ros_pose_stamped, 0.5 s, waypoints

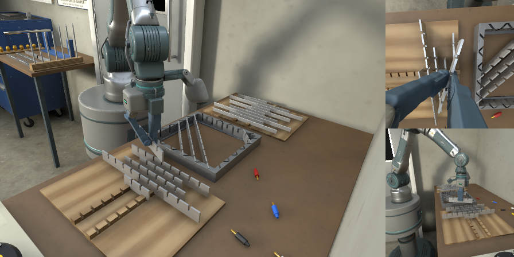R 492 -216 917, 0 0 -100, 26 97 0, 3. Base. Camera 954 -575 1273, -59 66 -47, 72 69 6
pose: {position: {x: 0.4915, y: -0.2157, z: 0.9166}, orientation: {x: -0.132, y: -0.991, z: -0.001, w: 0.001}}
gripper: {position: 0.0031}
base: {forward: 0.0000, left: 0.0000, turn_left: 0.000}

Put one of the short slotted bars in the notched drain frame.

pose: {position: {x: 0.4310, y: -0.0946, z: 0.8976}, orientation: {x: -0.322, y: -0.947, z: -0.006, w: 0.000}}
gripper: {position: 0.0000}
base: {forward: 0.0001, left: -0.0001, turn_left: 0.000}
